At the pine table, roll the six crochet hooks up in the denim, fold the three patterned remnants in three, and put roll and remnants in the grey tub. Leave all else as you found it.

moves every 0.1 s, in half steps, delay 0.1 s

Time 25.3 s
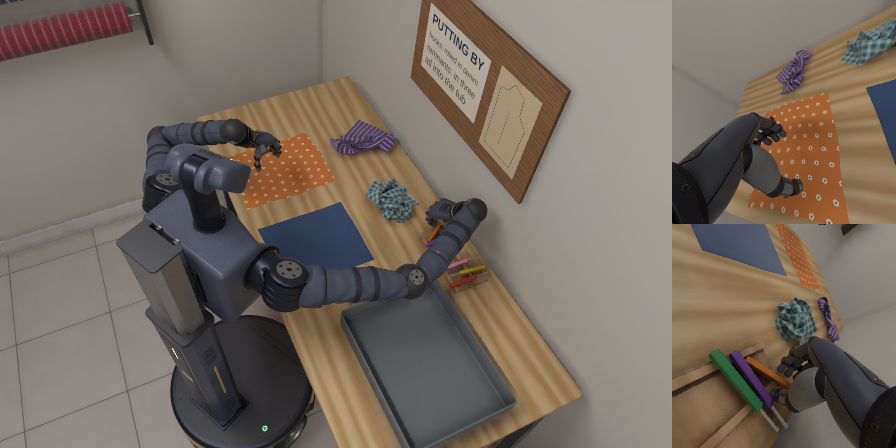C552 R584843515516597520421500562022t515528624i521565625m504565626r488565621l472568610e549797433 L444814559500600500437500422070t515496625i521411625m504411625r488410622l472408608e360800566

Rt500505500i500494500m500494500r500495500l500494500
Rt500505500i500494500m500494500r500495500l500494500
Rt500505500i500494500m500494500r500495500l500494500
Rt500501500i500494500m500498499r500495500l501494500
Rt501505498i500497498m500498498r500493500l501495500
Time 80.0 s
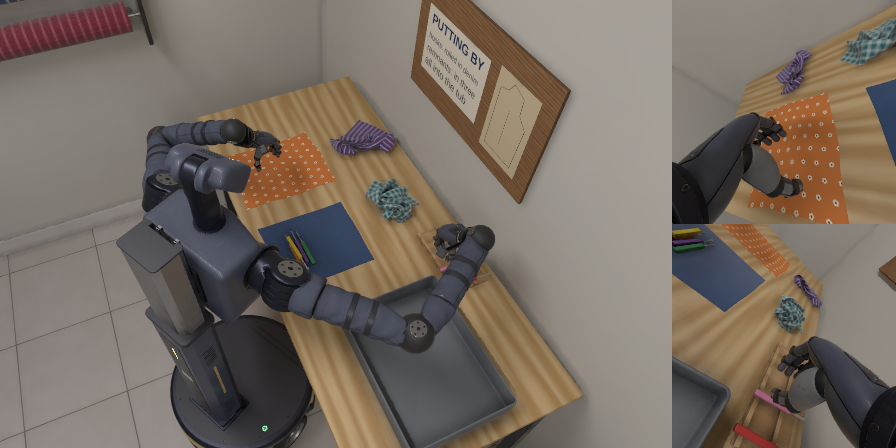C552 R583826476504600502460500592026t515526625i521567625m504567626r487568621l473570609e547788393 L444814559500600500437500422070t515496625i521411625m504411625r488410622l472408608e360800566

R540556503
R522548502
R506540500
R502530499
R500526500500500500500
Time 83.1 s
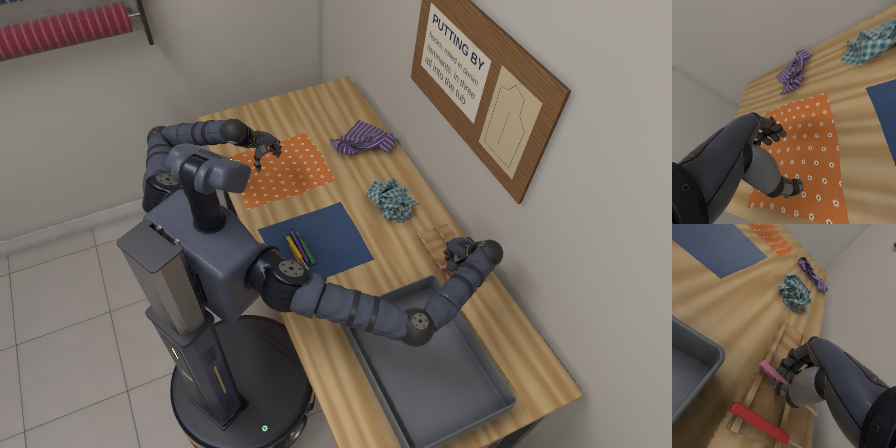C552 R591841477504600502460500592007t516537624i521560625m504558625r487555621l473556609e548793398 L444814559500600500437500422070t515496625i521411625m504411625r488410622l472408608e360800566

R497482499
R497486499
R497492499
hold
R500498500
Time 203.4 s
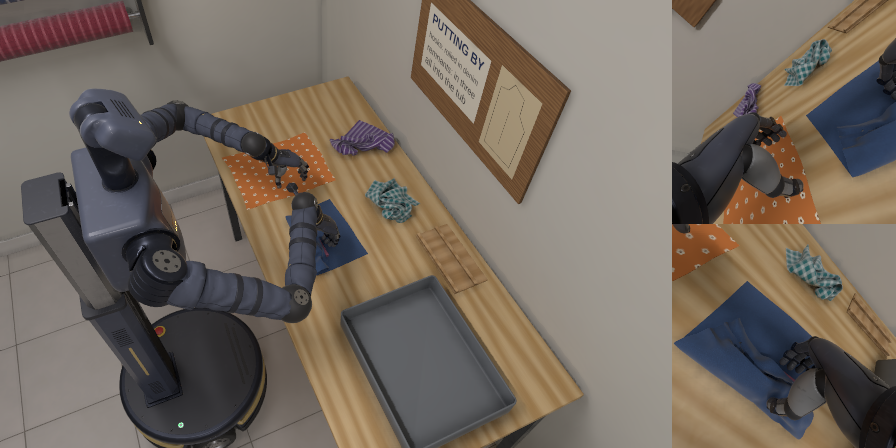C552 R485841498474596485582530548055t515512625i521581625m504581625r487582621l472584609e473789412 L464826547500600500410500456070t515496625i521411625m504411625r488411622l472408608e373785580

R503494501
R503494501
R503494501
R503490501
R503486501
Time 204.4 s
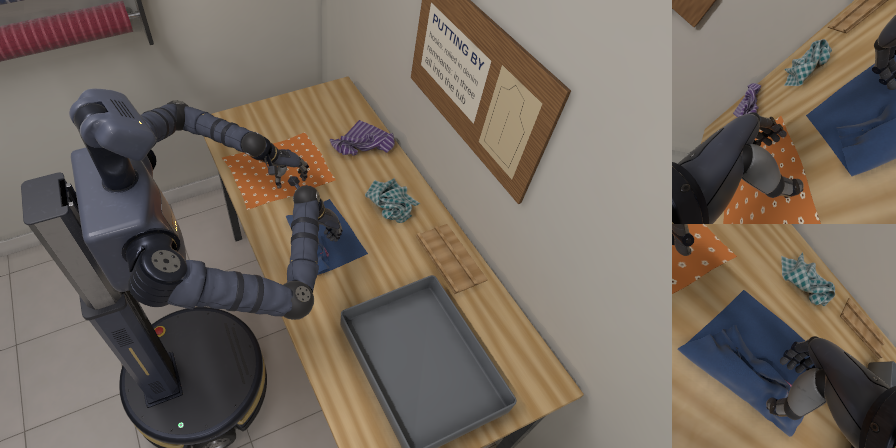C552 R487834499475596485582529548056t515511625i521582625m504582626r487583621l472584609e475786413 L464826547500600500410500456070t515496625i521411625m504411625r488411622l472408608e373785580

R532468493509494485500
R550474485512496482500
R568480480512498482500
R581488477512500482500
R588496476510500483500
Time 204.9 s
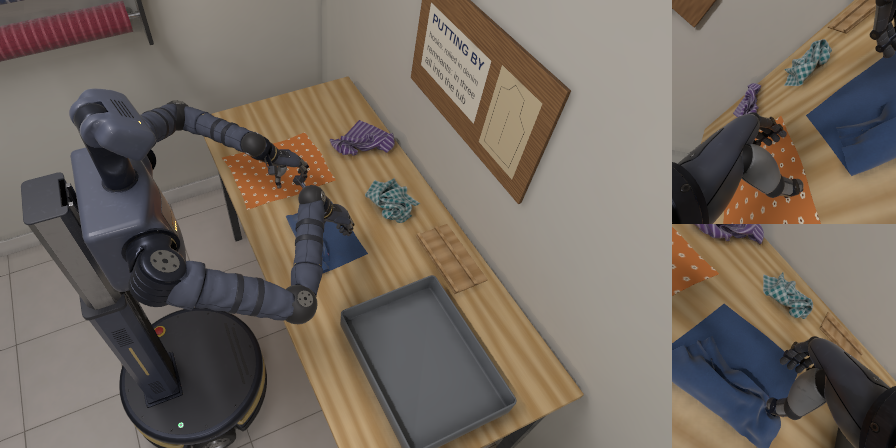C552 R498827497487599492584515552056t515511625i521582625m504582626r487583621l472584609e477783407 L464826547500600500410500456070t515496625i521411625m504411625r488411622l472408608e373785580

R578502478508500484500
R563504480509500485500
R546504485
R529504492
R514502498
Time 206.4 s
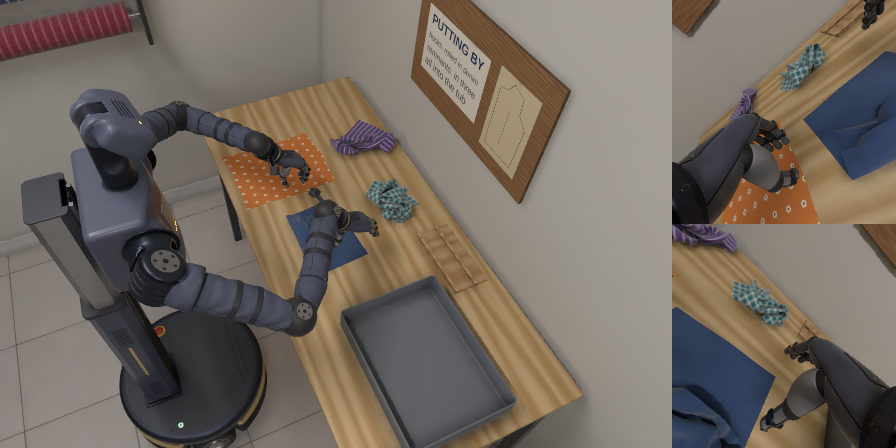C552 R513827492500600500585500552096t515488623i521605624m504606626r487606622l472605602e477783400 L467827547500600500408500462038t515480625i521427625m504427625r488426622l472425609e374785579

R472500505 L516502498499510498500t500496499i500504500m500503500
R472500505 L516504498499508498500t500498500i501500500m500501500
R473502503 L516506498500508500500i500499500
R474500505500502500500 L517506495500508500500m500499500
R476500504 L517506495502508499500
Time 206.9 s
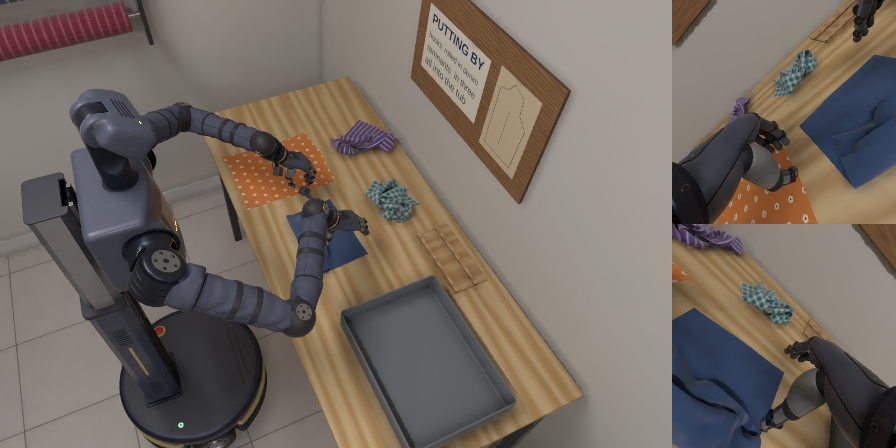C552 R505827494500600500586500551096t515488623i521606624m504606626r487607622l472605602e476785400 L472828546500600499404500470034t515478625i521428626m504429625r488428622l472426609e378786578

R476500504 L517506495502510499500
R476500504 L517506495500510500500
R476500504500502500500 L517506493500508500500
R476502504 L517506493500508500500
R476502504 L517506493500510500500
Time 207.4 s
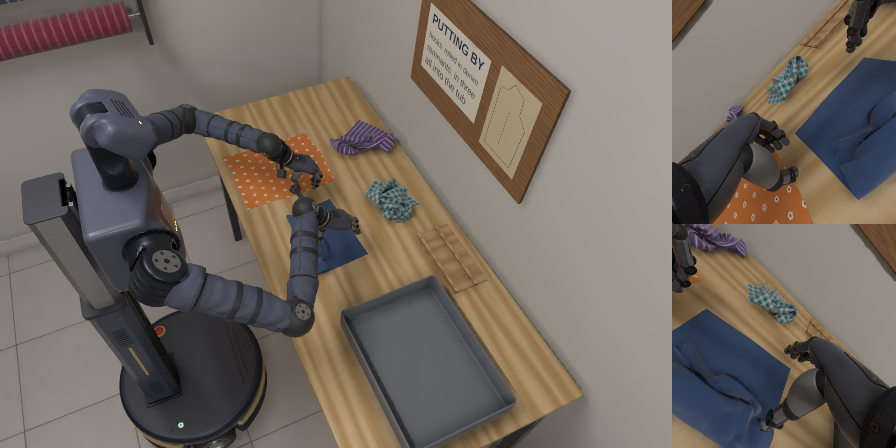C552 R499827495500600500587500550096t515488623i521606624m504606626r487607622l472605602e475786401 L477830545500600500402500478035t515478625i521428626m504428625r488428622l472426609e381786577

R478500505500502500500 L519506494499512498500
R478500505 L520508492499512498500
R477502503500502500500 L520508492500512500500
R476504504 L521508489500512500500
R476504504500502500500 L522508486500512500500
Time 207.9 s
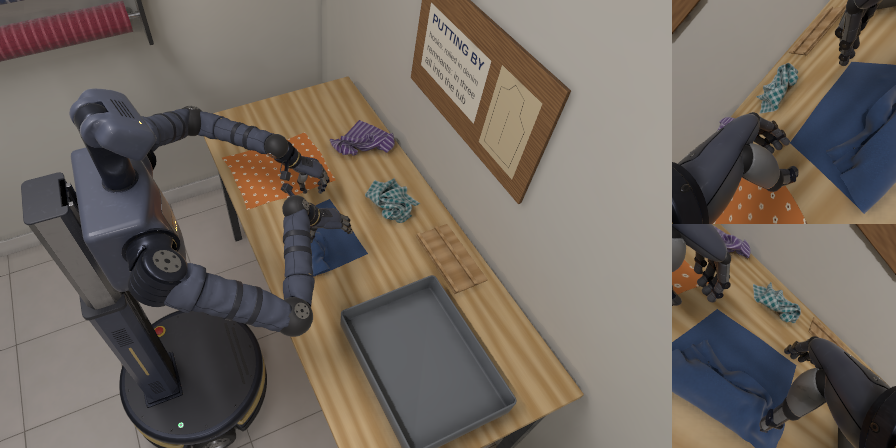C552 R493828496500600500587500548096t515488623i521606624m504606626r487607622l472605602e474788402 L482832543500600500401500489035t515478625i521428626m504428625r488428622l472426609e384787575

R478504505 L522510486500512500500
R480504504500502500500 L524512486500514500500
R479504502 L522512486500514500500
R479504502500502500500e499500507 L522510486499512498500
R482506503498504501500 L521512487499512498500
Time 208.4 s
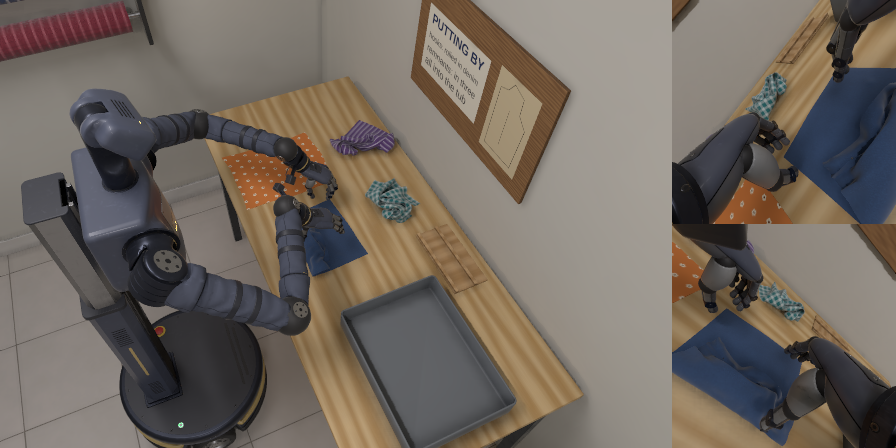C552 R487829497500600500588499547096t515488623i521606624m504606626r487607622l472605602e473790404 L488835539500600500400500501035t515478625i521428626m504428625r488428622l472426609e390788573

R484508502 L517514489500512500500
R484510502 L515514489500510500500
R485510500 L514514492500508500500
R487516499 L511516491
R488522498 L511518491
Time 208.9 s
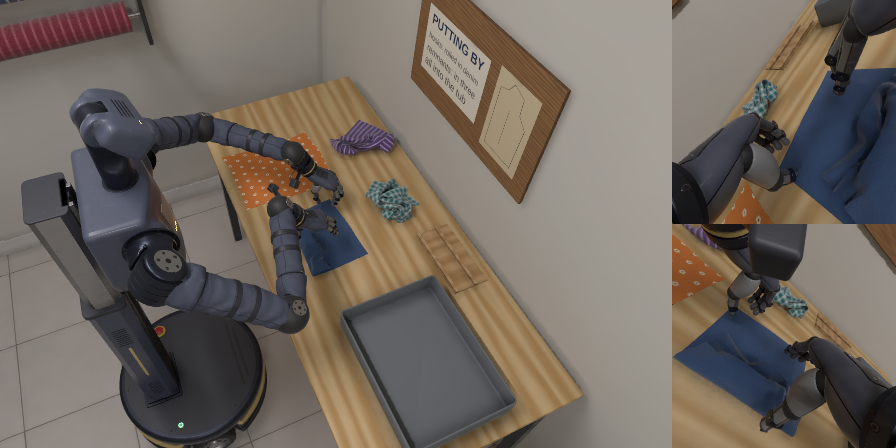C552 R483831497500600500589500546096t515488623i521606624m504606626r487607622l472605602e472791406 L493839536500600500401500511035t515478625i521428626m504428625r488428622l472426609e394789570

R489526500 L510520492
R491528499 L508520492
R494526500 L505518496e505502496
R497524499 L501516497e502500499
R497522499 L502512499
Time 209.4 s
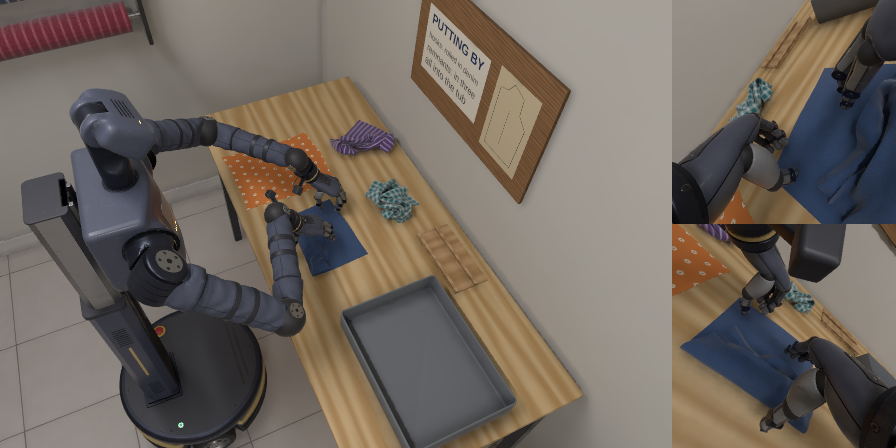C552 R481839497500600500589500546096t515488623i521606624m504606626r487607622l472605602e469795405 L495844534500600500401500511035t515478625i521428626m504428625r488428622l472426609e397790567

R498520501 L500512500
R500518500 L500510500
R500516500 L500510500
R500516500 L500508500
R500516500 L500506500
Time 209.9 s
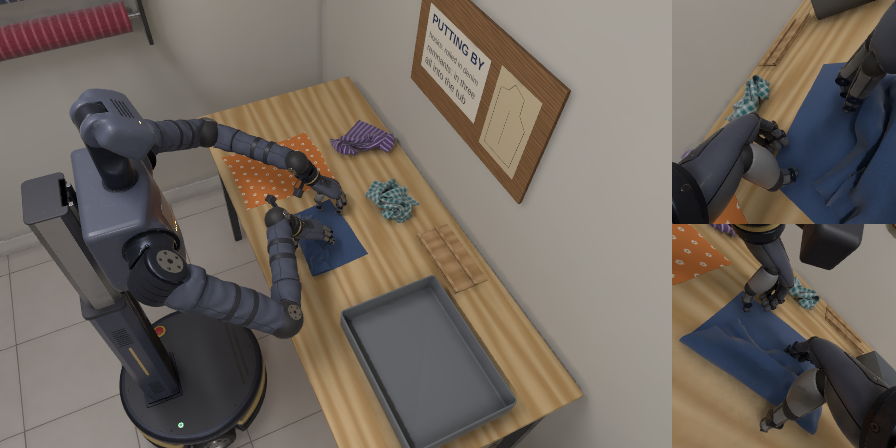C552 R480844497500600500589500546096t515488623i521606624m504606626r487607622l472605602e468797405 L495847534500600500401500511035t515478625i521428626m504428625r488428622l472426609e397791567

R500512500 L500504500
R500508500
hold
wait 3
Lt500501499i501499500
hold
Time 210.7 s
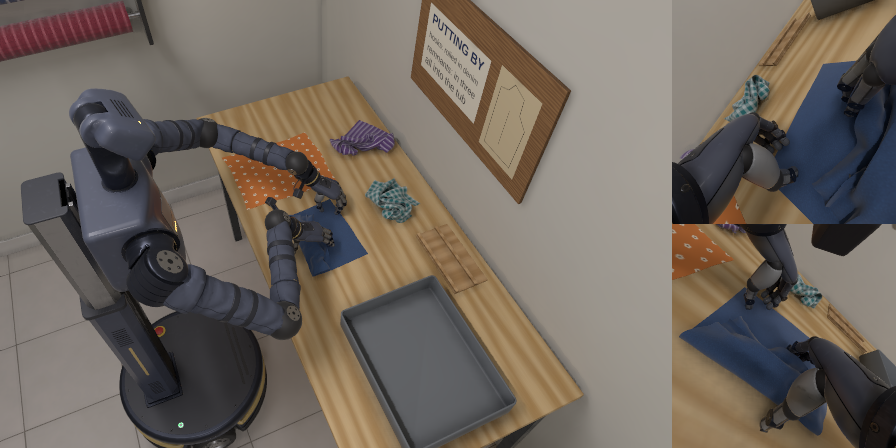C552 R480846497500600500589500546096t515488623i521606624m504606626r487607622l472605602e467798405 L495847534500600500401500511035t515478624i521429625m504428625r488428622l472426609e397791566

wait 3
Li500499500
Lt500499501m499499501
hold
hold
L498504501
hold
Lm500498500
hold
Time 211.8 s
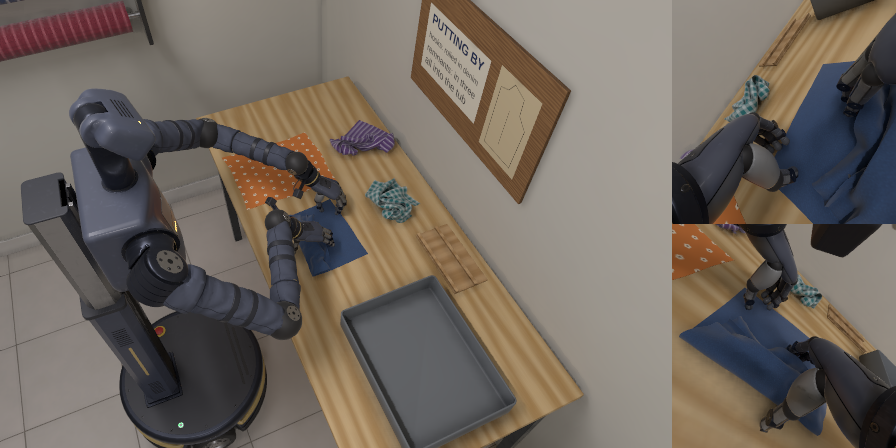C552 R480846497500600500589500546096t515488623i521606624m504606626r487607622l472605602e467798405 L495847534500600500401500511035t515478625i521428625m503429625r488428622l472426609e397791566

hold
L500504500500500500500i500501500
hold
Lt500500499
hold
Lm501500500
L498504501m501500501
Lt500500501
hold
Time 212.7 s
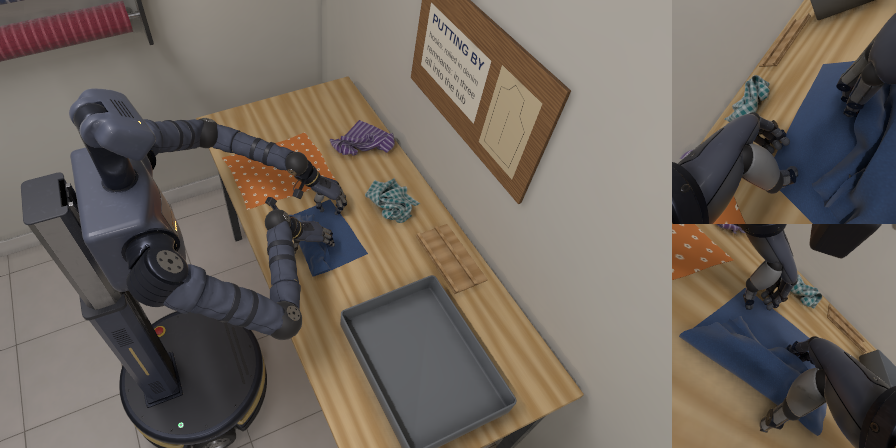C552 R480846497500600500589500546096t515488623i521606624m504606626r487607622l472605602e467798405 L495847534501600500401501511035t515478624i521429625m504428625r488428622l472426609e397792566

hold
hold
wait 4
Lt500501499
Lm499500500
Lt500501500
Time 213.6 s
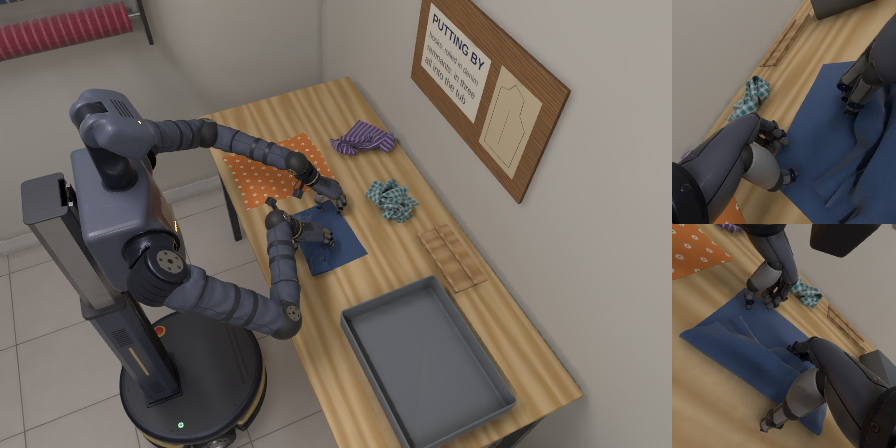C552 R480846497500600500589500546096t515488623i521606624m504606626r487607622l472605602e467798405 L495847534501600500401501511035t515478624i521429625m504428626r488428622l472426609e397792566

hold
hold
Lt500499500
hold
hold
hold
Lm501500500
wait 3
R497502499 Li499499500
R497502497
R494502496500502500500
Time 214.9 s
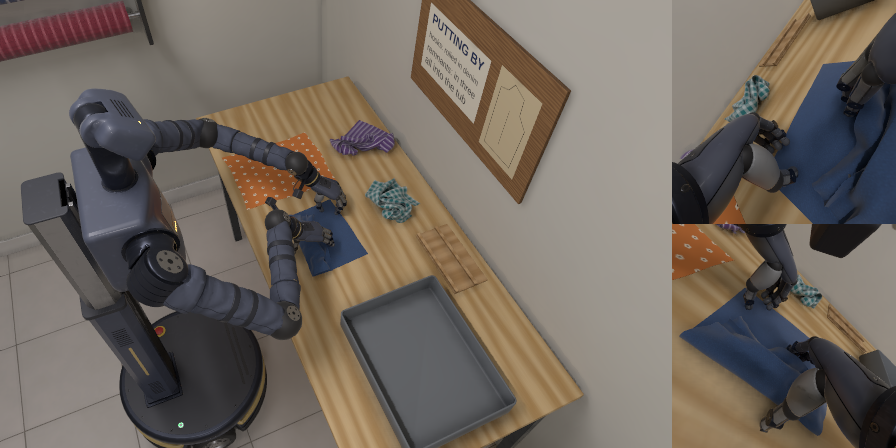C552 R480846497500600500589500546096t515488623i521606624m504606626r487607622l472605602e467798405 L495847534500600500401500511035t515478624i521428625m504428625r488428622l472426609e397792566

R491502495e503498497 Lm499500501
R490502496
R490502496
R489500494 Li501500500
R489500494
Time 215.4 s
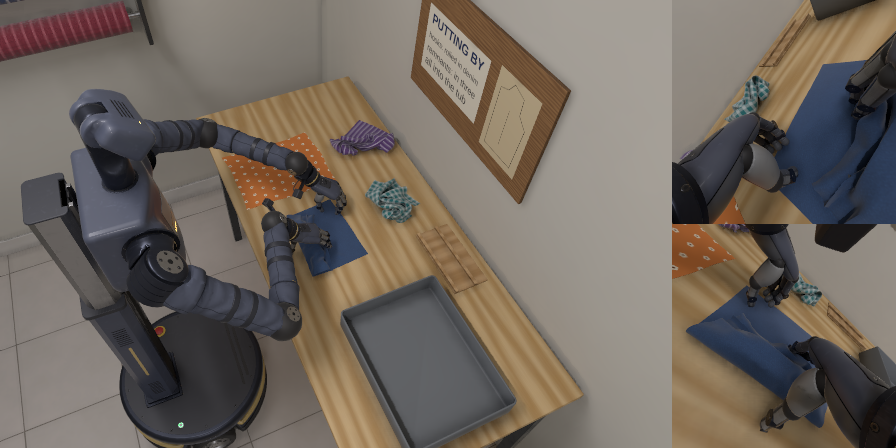C552 R478847496500600500589500545096t515488623i521606624m504606626r487607622l472605602e467798404 L495847534501600500401501511035t515478624i520428625m504429625r488428622l472426609e397792566

R491500495 Lm500499500
R490500496
R489500494
R489502494
R490502496 Lt500501500
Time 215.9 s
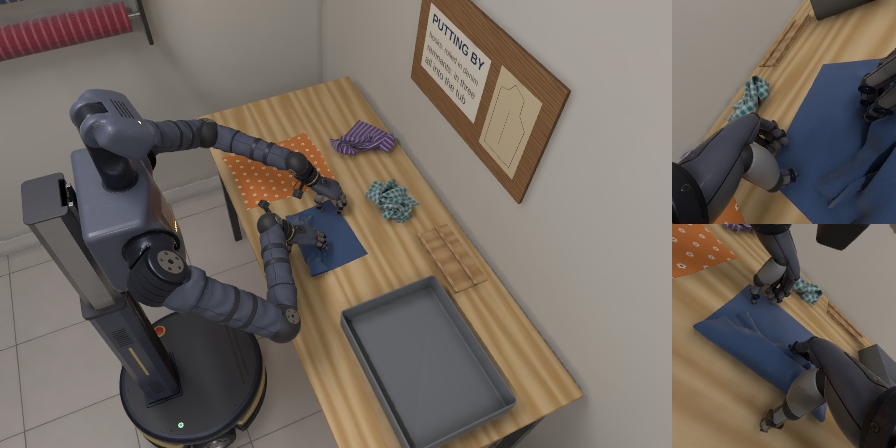C552 R475846494500600500589500545096t515488623i521606624m504606626r487607622l472605602e467799403 L495847534501600500401501511035t515478624i521428625m504428625r488428622l472426609e397792567

R490500496 Lm500499500
R489500494 Lm500499501
R489500494
R491500495 Li499501501
R495500498i499499500
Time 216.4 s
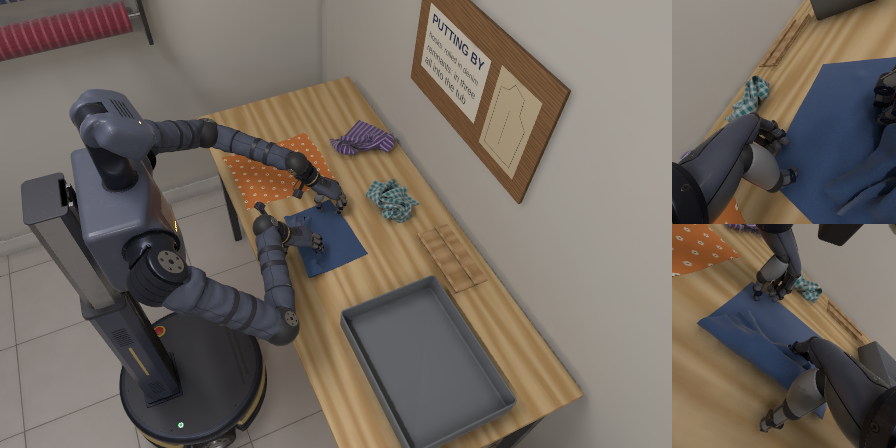C552 R472847493500600500589500545096t515488623i521606624m504606626r487607622l472605602e466800402 L495847534501600500401501511035t515478624i521428625m504428625r488428622l472426609e397792567

R496500500
Li500500499m501498500
hold
Ri501500500
hold
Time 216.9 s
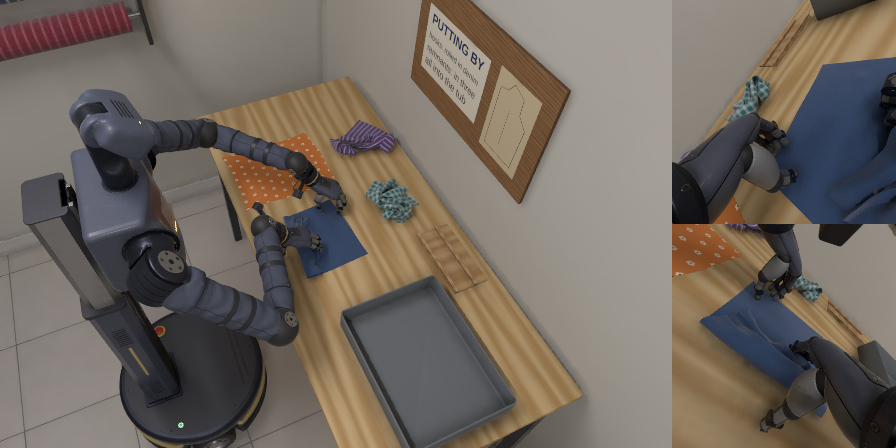C552 R471847492500600500589500545096t515488623i520606624m504606626r487607622l472605602e466800402 L495847534501600500401501511035t515478624i521429625m505428625r488428622l472426609e396792567

hold
Lm499499501
hold
hold
hold
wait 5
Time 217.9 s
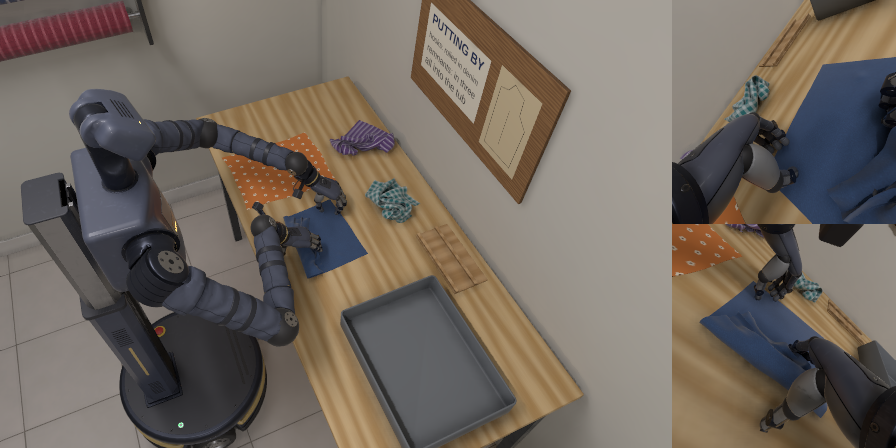C552 R471847492500600500589500545096t515488623i521606624m504606626r487607622l472605602e466800402 L495847534501600500401501511035t515478624i521428625m504428625r488428622l472426609e396792567

Lm500499501
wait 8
Lm500499500
hold
hold
hold
hold
hold
Lm500499501
Lt500500501
hold
hold
hold
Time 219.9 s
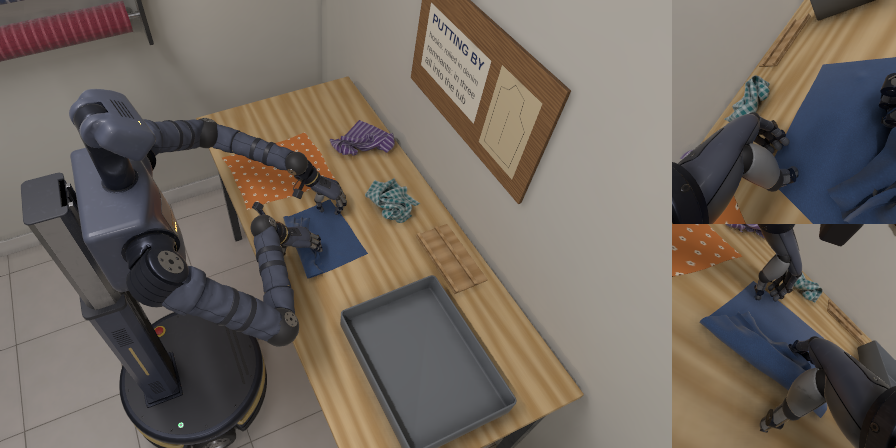C552 R471847492500600500589500545096t515488623i521606624m504606626r487607622l472605602e466800402 L495847534500600500401500511035t515478625i521428625m504428626r488428622l472426609e397792567

hold
hold
Lt499500499
hold
hold
Lt500501500
Lm500499500
hold
hold
Lt501500500
hold
Lm499500501
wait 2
R499500498
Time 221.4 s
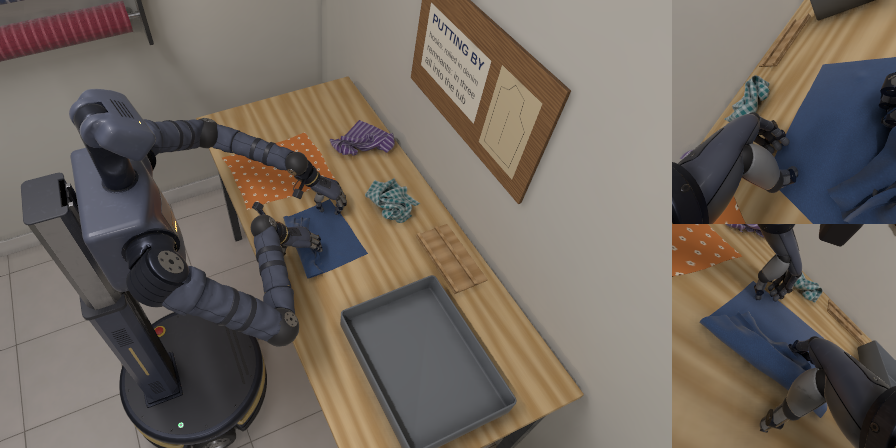C552 R471847492500600500589500545096t515488623i521606624m504606626r487607622l472605602e466800402 L495847534501600500401501511035t515478624i521428625m503428625r488428622l472426609e397792567

R495500498
R491502495 Lm500499500
R489502494
R489500494 Lm501499500
R487500495i499500500
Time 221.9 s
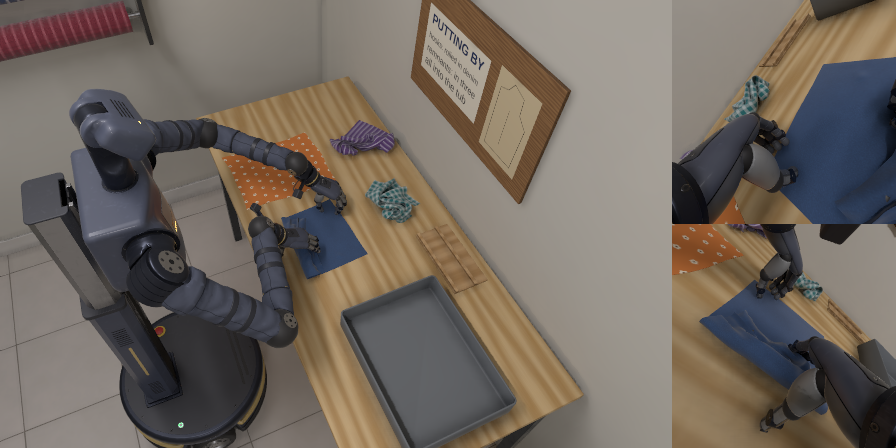C552 R469847491500600500589500545096t515488623i521606624m504606626r487607622l472605602e465801401 L495847534501600500401501511035t515478624i521428625m504428625r488428622l472426609e397792567

R487500495
R489500494i500499500 Lt499501501m500499501
R491500495 Li500500501
R494500496
Ri500499501 Lt499501500
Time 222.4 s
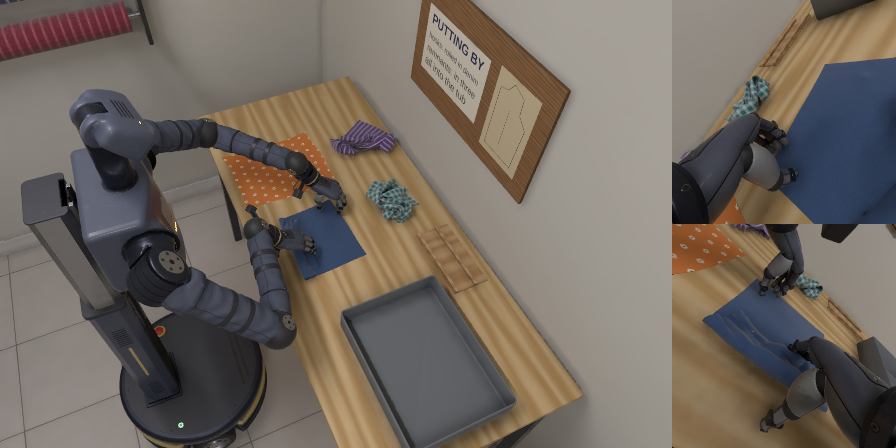C552 R466847490500600500589500545096t515488623i521606624m504606626r487607622l472605602e464802400 L495847534500600500401500511034t515478625i521428626m504428625r488428622l472426609e397792567

hold
R500500500i500499500
Li500499499
hold
Li501499500
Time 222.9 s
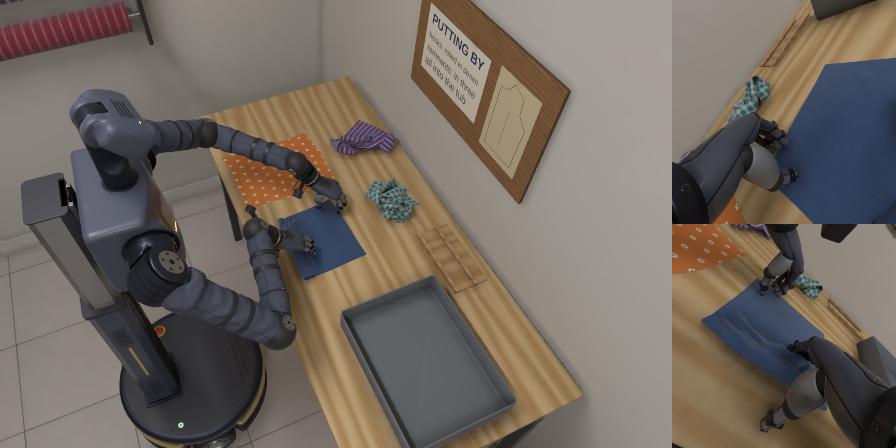C552 R466847490500600500589500545096t515488623i521605624m504606626r487607622l472605602e464802400 L495847534501600500401501511035t515478625i521428625m504428626r488428622l472426609e397792567

hold
hold
Li500501500
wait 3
Lt500501499m499499500
hold
hold
Li499500500m500499500
Lt500499501
hold
Lt500500501
Lt501496500i500503500m500501500r500506500l500506500
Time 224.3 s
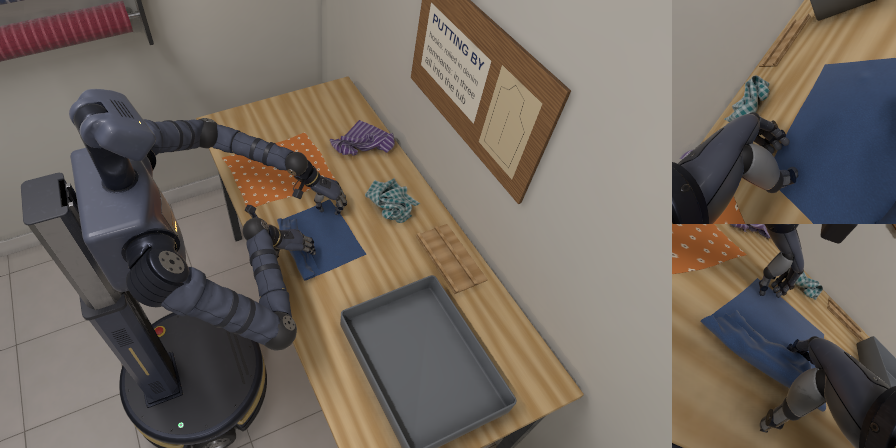C552 R466847490500600500589500545096t515488623i521605624m504606626r487607622l472605602e464802400 L495847534500600500401501511035t515478625i521428625m504428625r488428622l472426609e397792567

Lt501494499i500504500m500503500l500507500
Lt500496499r500506500
Ll500503500
Lm500501500r500503500l500502500
Ri500501500
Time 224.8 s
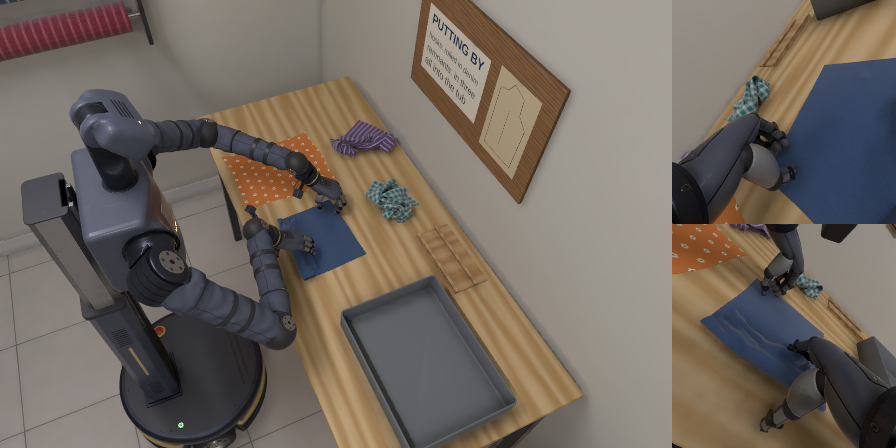C552 R466847490500600500589500545096t515488623i521605624m504606626r487607622l472605602e464802400 L495847534501600500401501511028t515474624i521431625m504431625r488435622l472433609e397792567

Lt500501500l500501500
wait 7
Lt500501501
hold
hold
Lt500499500m500501500r499501500l500501500
Li500501500
Lr500501500l500501500
hold
Ll500501500
Lm500501500
hold
hold
Li500501500
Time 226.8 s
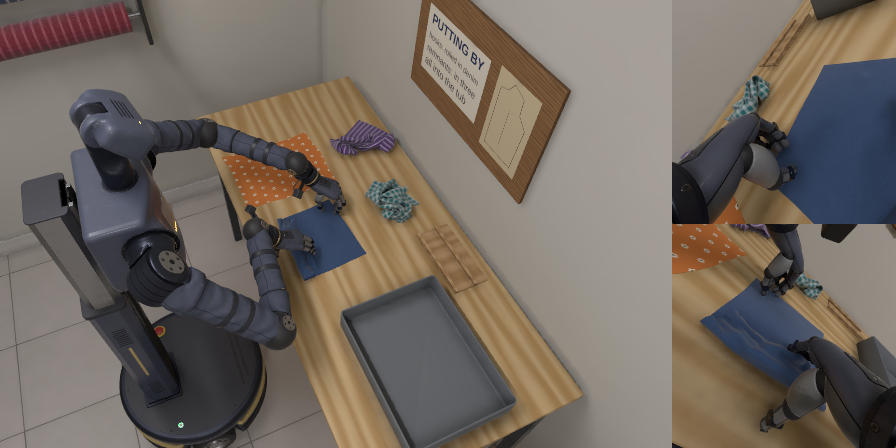C552 R466847490500600500589500545096t515488623i521606624m504606626r487607622l472605602e464802400 L495847534500600500401500511027t515474624i520433625m504433625r488438622l472436609e397792567

hold
hold
Lr500501500
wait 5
R503500503 L498500501
R509498505 L498496501t500501500i501500500m500499500r500497500l500498500
R514492507e510488504 L500488500t500503500i501497500m500497500r500493500l500493500
R514486507500498500500t500509502i500491502m500496500r500496500l500497502 L500480500500502500500t500504500i500495500m500495500r500490500l500490500
R516474506500494500500t500517502i500482502m500488500r500488500l500491505 L499474503500508500500r500492500
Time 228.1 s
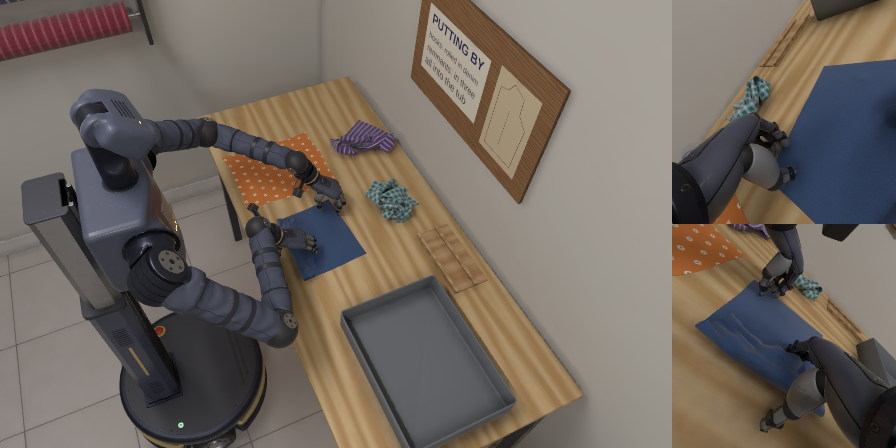C552 R468845491500600500589500545096t515488623i521606624m504606626r487607622l472605602e465801400 L495845534500600500401500511030t515476624i521431625m504431625r488434622l472431609e397791567

R518460506500490500500r500488500 L497472508500516500500r500495500
R519446505500488500500t500511500i500489500m500489500r500489500l500491504 L495470515500520500500
R519442505500486500500t500509500i500490500m500489500r500488500l500490503 L494474518500522500500
R521456504500482500500t500510500i500489500m500488500r500488500l500490502 L495480515500522500500
R523478503500476500500t500510500i500489500m500488500r500488500l500487501 L498488510500522500500
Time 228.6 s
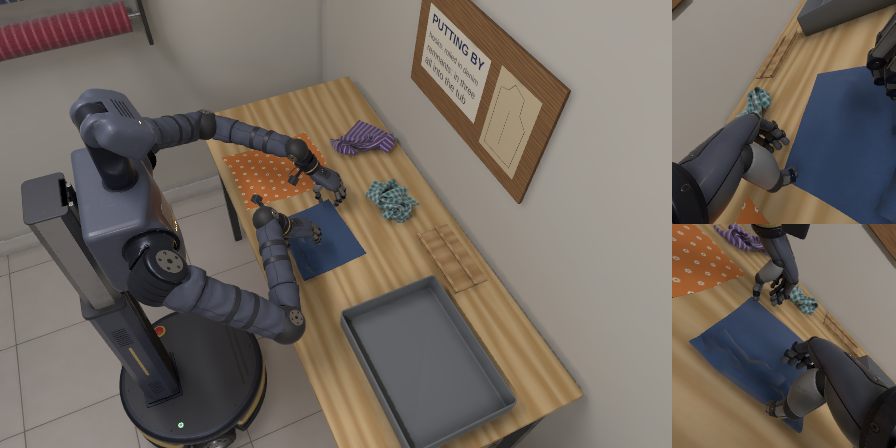C552 R473832492500600500583500556057t515511625i521581626m504585626r487585622l472587609e471793400 L494838537500600500404500529035t515478624i521428625m504428625r488427622l472426609e396786571

R527494502501470502500t500508500i500495500m500488500r500488500l500488500e518470475 L499492507500520500500
R529498503501466502500t500507500i500495500m500494500r500495500l500495500 L499494507500520500500
R532498499500464500500t500503500m500495500r500495500l500496500 L499496507500520500500
R532498498500464500500t500499499m500499499 L500496504500518500500
R533498497502464499500t500505499i500496499m500496499 L500496504500518500500
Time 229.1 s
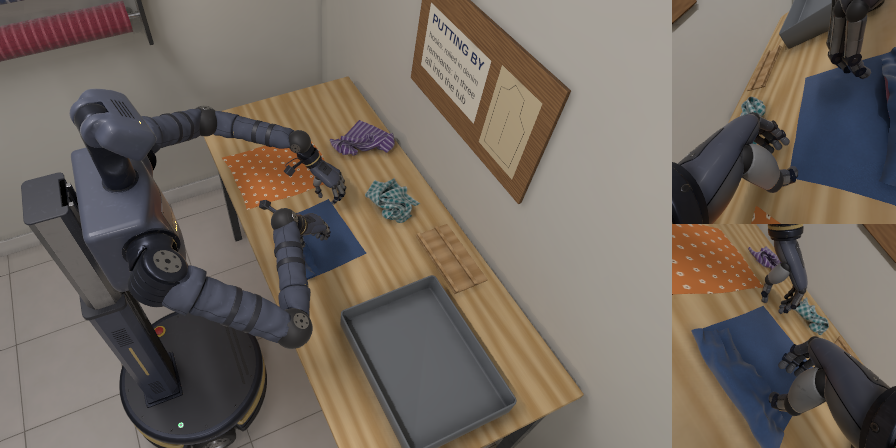C552 R481831493500600499564501577039t515520625i521573626m504574626r487574622l472576609e474787394 L493837539500600500411500545035t515478624i521428625m504428625r488427622l472426609e396784572

R535500496502466499500t500502500i500500499m500499500 L500496504500520500500
R537500495501466502500i500501500 L500498506498520501500
R537500495501464502500 L502498506498520501500
R540498496500464500500 L502498506500518500500
R539498495500464500500 L500498504500518500500
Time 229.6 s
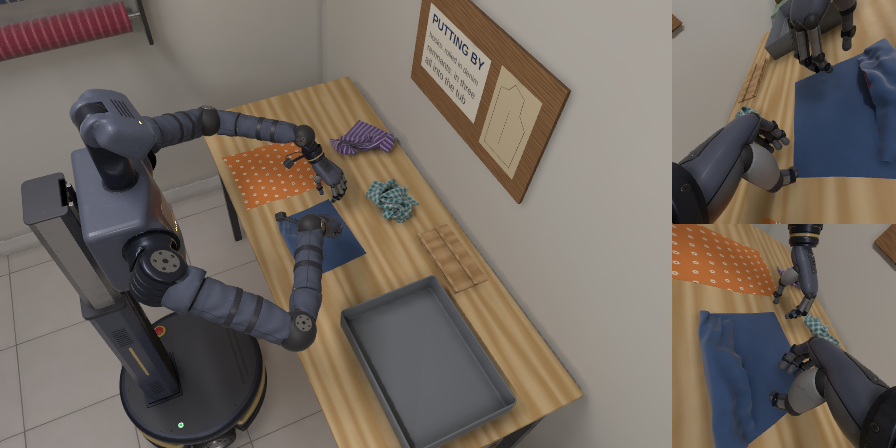C552 R492831492500600499532501595036t515521625i521573625m504572625r487573622l472575609e478779389 L494836541500600500421500562035t515478624i521428625m504428625r488427622l472426609e399783571

R537498495500464500500 L500498504500520500500
R539500495502464499500 L502498504500520500500
R538500497502464499500e508484514 L502498504500518500500
R538500497500464500500 L502498504500518500500
R536500498500464500500 L502498504500520500500
